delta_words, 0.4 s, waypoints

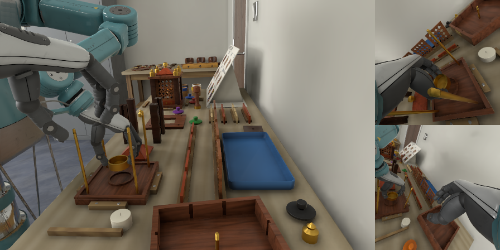R -142 97 299, 5 93 36, 79 -26 56, 40, tips 15 20 124, 24 74 125, 6 74 125. L -177 262 515, -1 100 2, -98 -1 -20, 42, tips 15 -18 124, 24 -75 126, 6 -75 125. Base. Camera 1153, -2 34 94, 100 5 0

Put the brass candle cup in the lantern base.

R right 0 open 1t500500500i500500500m500500500 L down 23 tipnear 1 close 15t500488498i499506498m500507499 B500500500
